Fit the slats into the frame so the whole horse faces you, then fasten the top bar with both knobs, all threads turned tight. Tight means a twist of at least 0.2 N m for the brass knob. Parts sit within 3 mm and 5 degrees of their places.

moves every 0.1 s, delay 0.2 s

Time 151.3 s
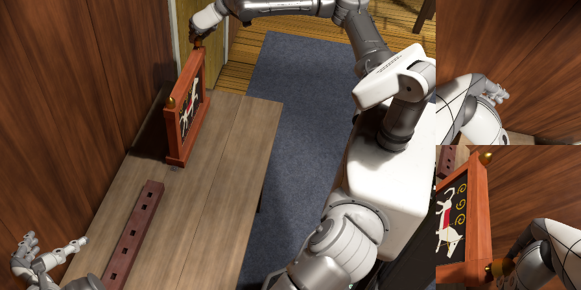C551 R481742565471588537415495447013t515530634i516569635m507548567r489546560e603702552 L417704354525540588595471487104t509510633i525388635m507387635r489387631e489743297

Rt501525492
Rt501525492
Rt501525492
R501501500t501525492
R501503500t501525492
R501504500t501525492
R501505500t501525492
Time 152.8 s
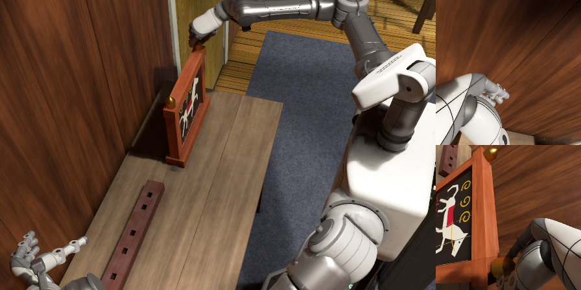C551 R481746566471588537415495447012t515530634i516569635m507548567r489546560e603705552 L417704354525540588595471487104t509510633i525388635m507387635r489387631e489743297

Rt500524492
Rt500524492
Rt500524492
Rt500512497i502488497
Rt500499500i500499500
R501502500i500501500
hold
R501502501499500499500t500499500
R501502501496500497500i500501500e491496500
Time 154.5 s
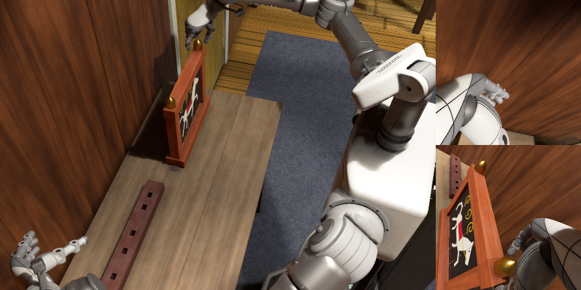C551 R481747566491599511415498447035t513515634i516587635m507547578r489544569e591704551 L417704354525540588595471487104t509510633i525388635m507387635r489387631e489743297

R502500500496500496500
R502500499498500498500
hold
R501501500
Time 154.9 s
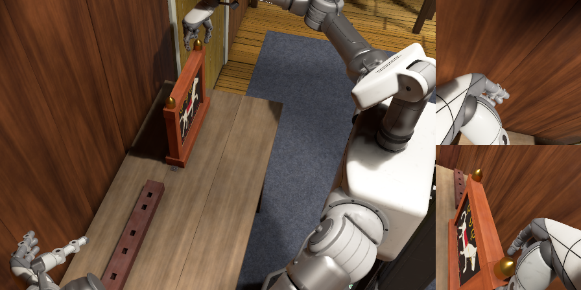C551 R481747565500600500415500447037t513514634i516587635m507547580r489544571e582704549 L417704354525540588595471487104t509510633i525388635m507387635r489387631e489743297

hold
R502501503
R505500509
R508500514
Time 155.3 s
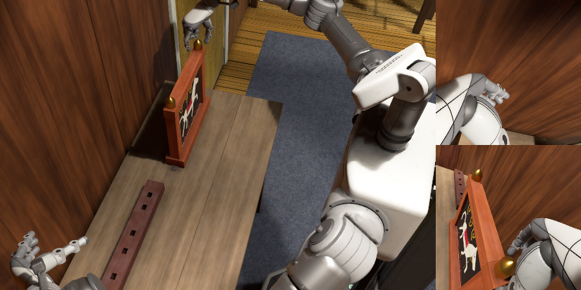C551 R481747566500600500415500447037t513514634i516587635m507547580r489544571e582704549 L417704354525540588595471487104t509510633i525388635m507387635r489387631e489743297

R510500517
R513501517
R517500515
R522500508
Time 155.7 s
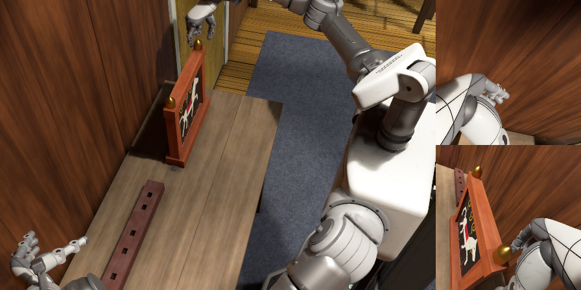C551 R484747572500600500415500447037t513514634i516589635m507547580r489544571e582704549 L417703354525540588595471487104t509510633i525388635m507387635r489387631e489743297

R525500498i501496500e521493505
R521501486i503495500
R512501475
R498501473i503502501
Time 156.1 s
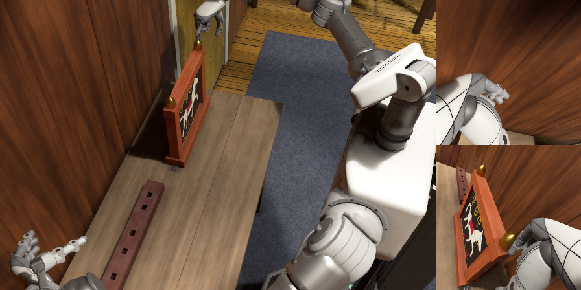C551 R492747575500600500415500448036t513514634i514586635m507547580r489544571e588702551 L417704355525540588595471486104t509510633i525388635m507387635r489387631e489744297

R485501478i501505501
R478502489i500506501
R476502501i499508500
R482501513i499508500
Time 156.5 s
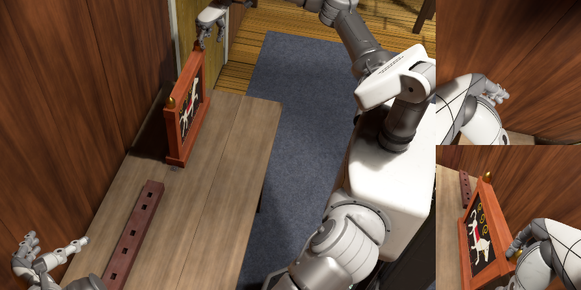C551 R491747566500600500415500447033t513514634i519581636m507547580r489544571e593702551 L417703354525540588595472487104t509510633i525388635m507387635r489387631e489744297

R491502521i498503500
R503501522i498500500
R515500517i497498499
R522499508i498497499
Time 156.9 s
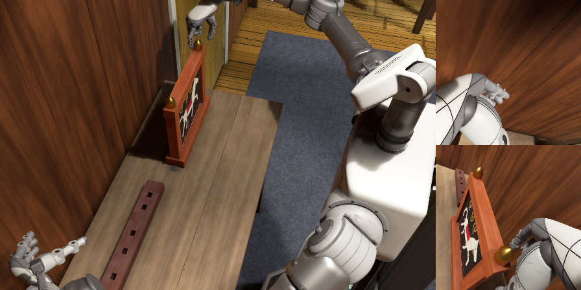C551 R484747572500600499415500447039t513514634i518592636m507547580r489544571e583704550 L416704354525540588595471487104t509510633i525388635m507387635r489387631e489744297

R524499497i499494500
R519500486i502494500
R511500476i502496500e517496502
R499501474i502501500e503495501
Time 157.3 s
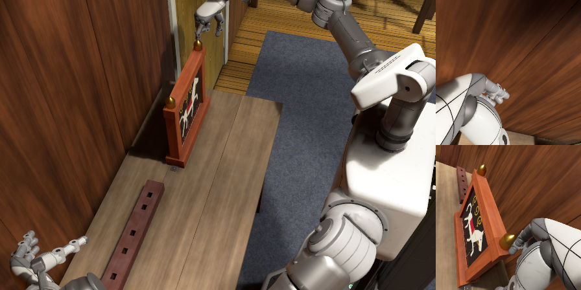C551 R492747575500600500415500448037t513514634i514587635m507547580r489544571e588703551 L417703355525540588595471487104t509510633i525388635m507387635r489387631e489744297

R486501478e491498499
R478503488i501507501e477505497
R474501500i499511501
R480502513i498511501
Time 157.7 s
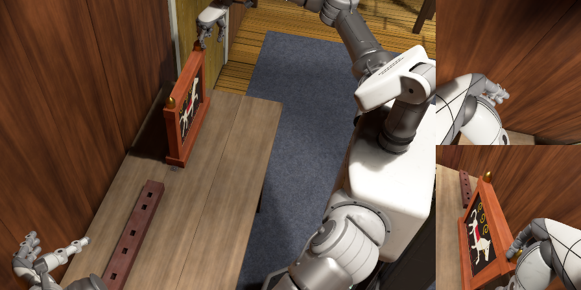C551 R491747566500600500415500447033t513514634i518579635m507547580r489544571e593701551 L418703354525540588595472486104t509510633i525388635m507387635r489387631e489744297

R491502522i498504500
R504501522i498501500
R515499516i498498500
R521499507i499497499
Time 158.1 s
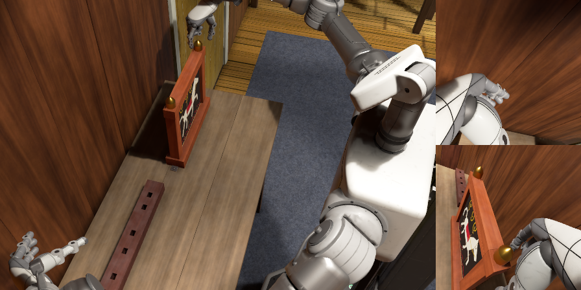C551 R484747572500600499415500447039t513514634i517592636m507547580r489544571e583703550 L416704354525540588595471487104t509510633i525388635m507387635r489387631e489744297

R523500497i500494500
R519501486i502494500
R512501475i503496500
R499501470
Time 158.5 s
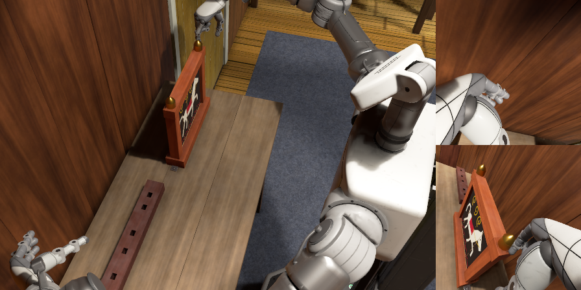C551 R492747575500600500415500448037t513514634i514588635m507547580r489544571e588703551 L417703355525540588595471487104t509510633i525388635m507387635r489387631e489744297

R486501468
R476501478i501506501
R471502495i500504500
R476501506e466501494
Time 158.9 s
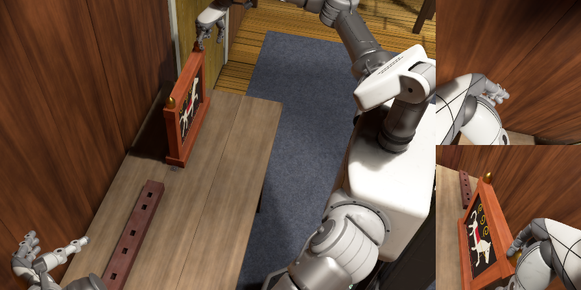C551 R491747564500600500415500447036t513514634i517585635m507547580r489544571e593702552 L417703354525540588595472487104t509510633i525388635m507387635r489387631e489744297

R486500506i499500500
R495499503
hold
hold
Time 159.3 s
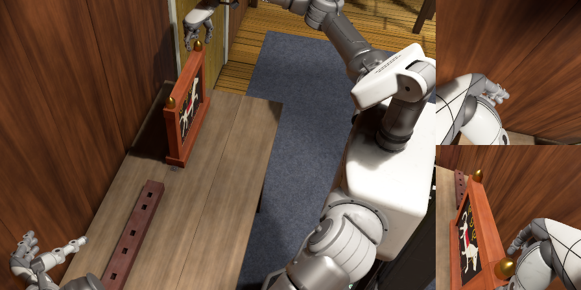C551 R481747565500600500415500447037t513514634i517588635m507547580r489544571e583703550 L417704354525540588595471487104t509510633i525388635m507387635r489387631e489743297

hold
R503501506
R506500512
R509500516
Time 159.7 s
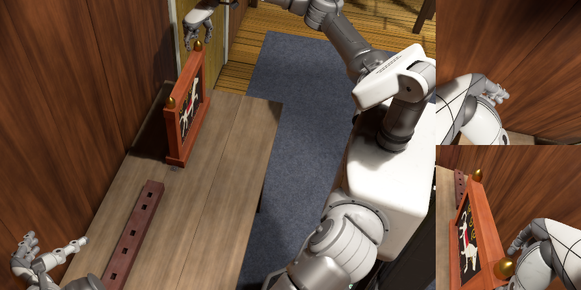C551 R481747566500600500415500447037t513514634i516587635m507547580r489544571e582704549 L417704354525540588595471487104t509510633i525388635m507387635r489387631e489744297

R511500518
R515501517
R520501513
R523501503
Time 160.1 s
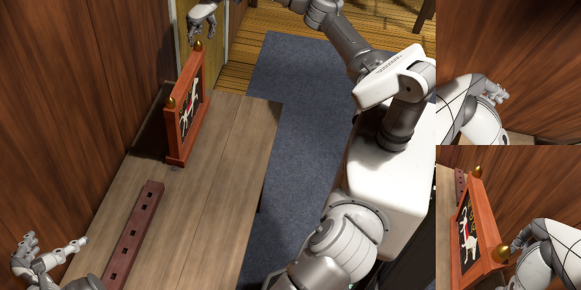C551 R485747573500600500415500447038t513514634i516590635m507547580r489544571e582703549 L417703354525540588595471487104t509510633i525388635m507387635r489387631e489744297

R524501493i501491500
R519500482i504486501
R512500472i505480501
R503500467i506475501e499498500
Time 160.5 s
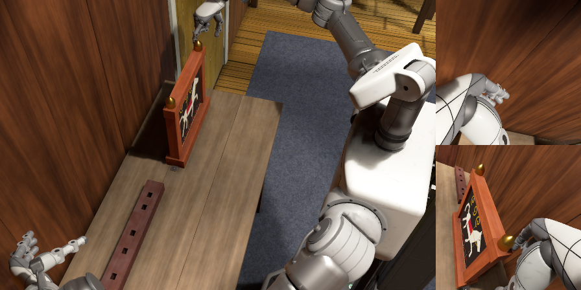C551 R491747575499600501414500450045t513514634i512603633m507547580r489544571e589703551 L416704355525540588595471487104t509510633i525388635m507387635r489387631e489744297

R494500465i507472501
R488500471i507473500
R507496494501499500500t499495500i507483500 B500500500
R514496495501500500500i506491500
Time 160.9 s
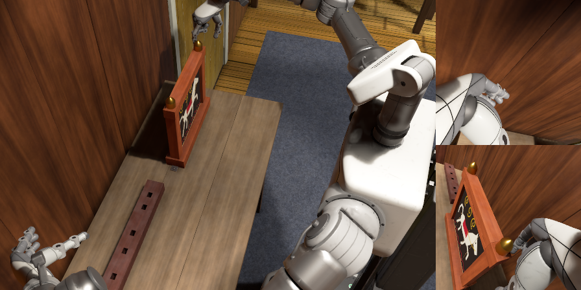C551 R488747573499600501410499456038t513514634i513590635m507547580r489544571e593701552 L416703357525541588595471487104t509510633i525388635m507387635r489387631e489744297

Ri507491500
R504499494i507492500
Rt500499500i508492500
R500499494t501502500i504495500
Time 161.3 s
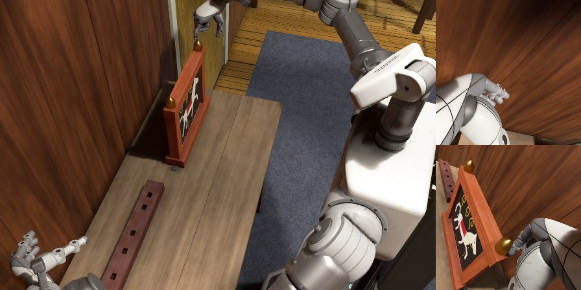C551 R490746573498600502409499459042t512509634i514589636m507547580r489544571e594701552 L417703355525540588595472487104t509510633i525388635m507387635r489387631e489744297

R497499499t500504500i502497500
R493499502499495500500i501499500
R489500503499495500500t501503500
R485502500499493499500t500501500i500498500
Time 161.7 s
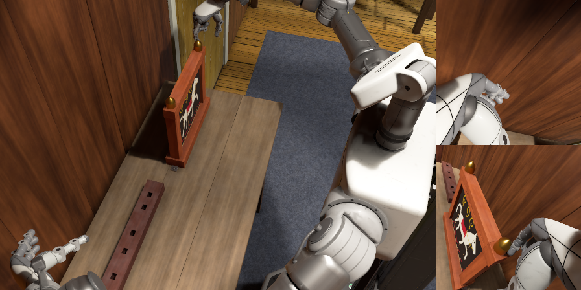C551 R489746574499600501410499457039t512511634i516587636m507547580r489544571e591702551 L417703355525540588595472486104t509510633i525388635m507387635r489387631e489744297

R483503493499490499500t500507500i501491499m500500498r500500498
R487503485499491499500t501514499i502484498m500500496r500500497
R495502480500494499500t500499500i500504500m500500501r500500501
R502501478500497499500t499495500
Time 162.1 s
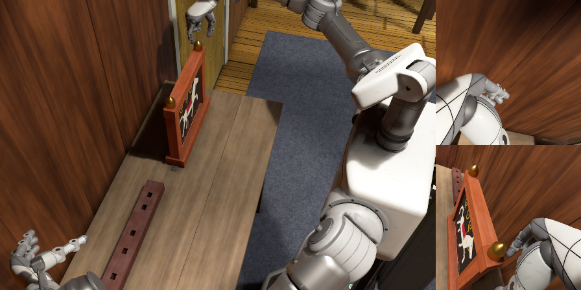C551 R482746573499600499415499447031t513516634i517581635m507547579r489544570e580703549 L416704355525540588595471486104t509510633i525388635m507387635r489387631e489744297

R505502478i499514501m500500502
R505501483
R502501492i500501500
R501501498
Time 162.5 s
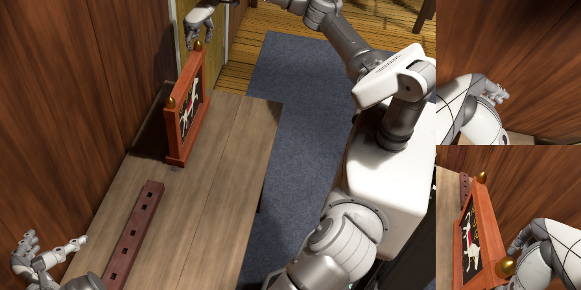C551 R482747565501600499418500443036t513515634i516588635m507547580r489544571e581704549 L417703355525540588595472486104t509510633i525388635m507387635r489387631e489744297

hold
hold
R500501501t500502500i500497500
R499502503t501504500i500495500
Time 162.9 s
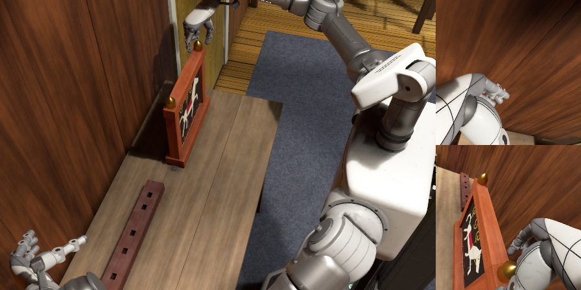C551 R482747564501600499418500443037t513514634i516588635m507547580r489544571e582704550 L416704355525540588595471486104t509510633i525388635m507387635r489387631e489744297

R499502503i500495500
Ri500495500
Rt500502500i500495500
R501500499t500502500i500495500
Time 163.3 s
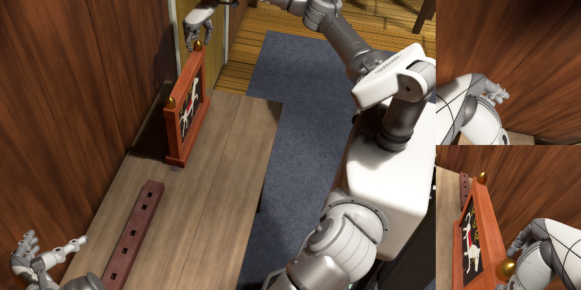C551 R482747565501600499418500443031t513518634i516583635m507547580r489544571e581705549 L417704355525540588595471486104t509510633i525388635m507387635r489387631e489744297

R501500499t500503500i500495500
Rt501504500i500495500
Rt501504500i500495500
Rt501504500i500495500
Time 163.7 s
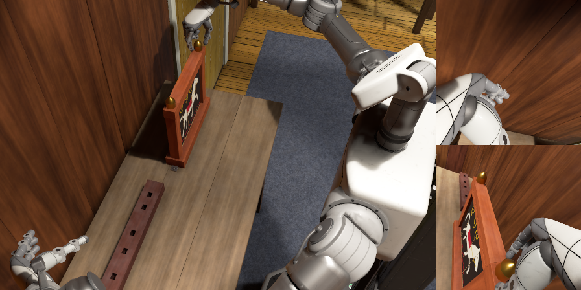C551 R482747565501600499418500443025t514520634i516577635m507547580r489544571e581705549 L417703355525540588595471486104t509510633i525388635m507387635r489387631e489744297

Rt501504500i500495500
Rt501504500i500495500
Rt501504501i500499500
Rt501504500
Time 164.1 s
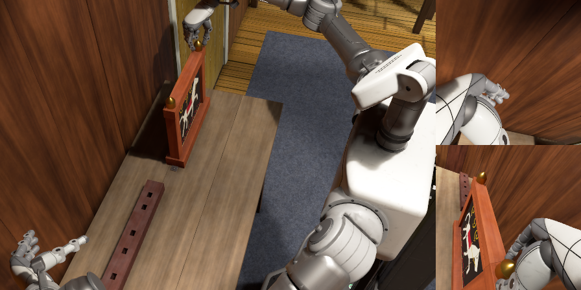C551 R481747565501600499418500443018t514525634i516572636m507547580r489544571e581705549 L417704355525540588595471486104t509510633i525388635m507387635r489387631e489744297

Rt500501500
Rt501515496i502482495m500500499r500500499
Rt503530490i506467487m500500496r500500497
Rt505541482i509457478
Rt505540482i509459479m500500497r500500497
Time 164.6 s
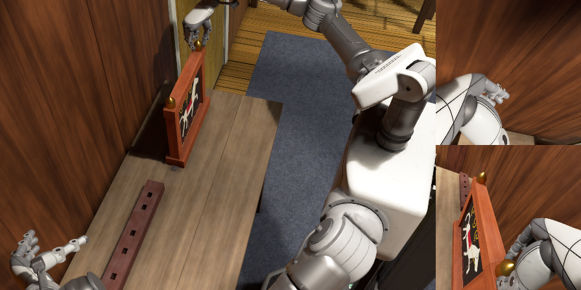C551 R481747565501600499418500443013t515529634i516571636m507547579r489544571e581705549 L417704355525540588595471486104t509510633i525388635m507387635r489387631e489744297

Rt505541481i509459478m500500497r500500497
Rt505540482m500500497r500500497
Rt505540482i509458478m500500497r500501497
R501500499500503500500t505540482m500500497r500501497e499496500
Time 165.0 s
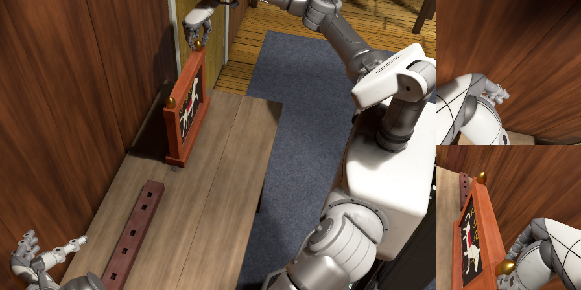C551 R481747565501600499418500443012t515530634i516570635m507547574r489544566e581705549 L417703355525540588595471486104t509510633i525388635m507387635r489387631e489744297

R502500500500520500500t505540482m500500497r500501497e517494504
R502500500501534500500t505540482m500500497r500501497
R502500499501527500500t504540482m500501497
R502500499500511501500t504540482r500501498
